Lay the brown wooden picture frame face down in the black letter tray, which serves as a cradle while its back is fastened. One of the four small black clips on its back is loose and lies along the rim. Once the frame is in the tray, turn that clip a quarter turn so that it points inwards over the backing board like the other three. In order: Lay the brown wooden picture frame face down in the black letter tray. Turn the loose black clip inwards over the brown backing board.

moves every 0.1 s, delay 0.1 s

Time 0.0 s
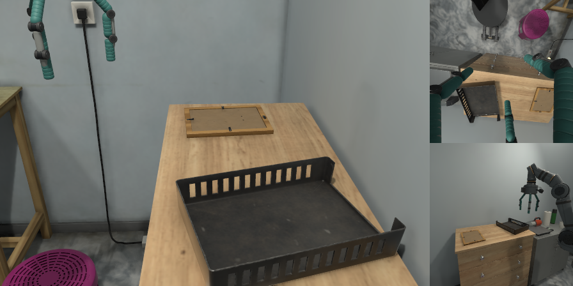C528 R437551419501600500419500559128e394511397

hold
R500497500e500497500
R500490500e500490500
R500482500e501483500
R500477500e502480502
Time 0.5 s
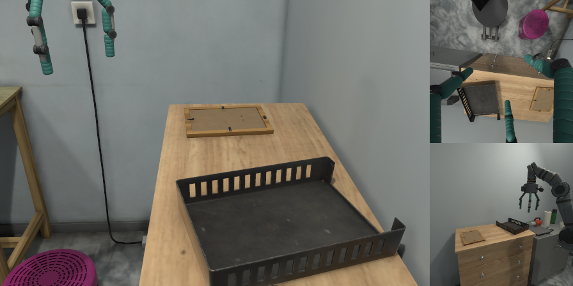C528 R437546419501600500419501559128e394507397

R500476500e503480503
R500478500e501480501
R500485500e498480498
R500494500e497488498
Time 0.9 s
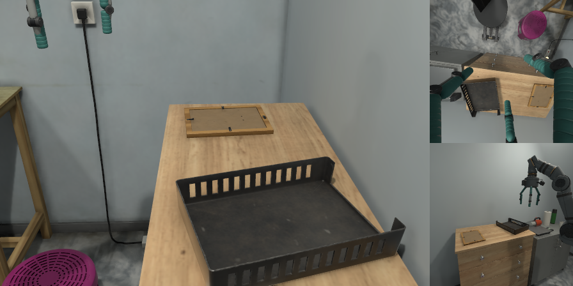C528 R437537419501600500419501559128e395498397

hold
hold
hold
hold
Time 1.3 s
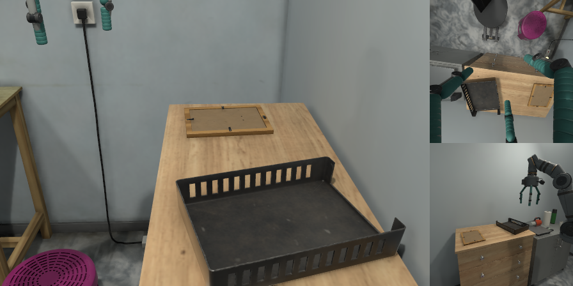C528 R437537419501600500419500559128e394497397

B500500499
B502497492
B506493478
B510488462
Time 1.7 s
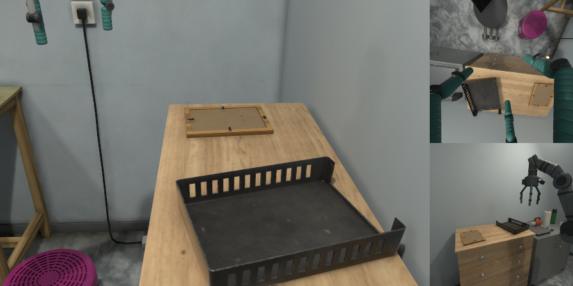C528 R439537416501600500421501561128e397497395

B514483448
B518481439
B520481433
B520482433
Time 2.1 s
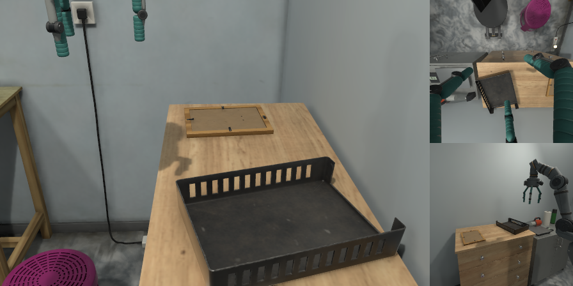C528 R459537396501600500433500575128e412497383

B520483435
B519486442
B517489453
B512493467
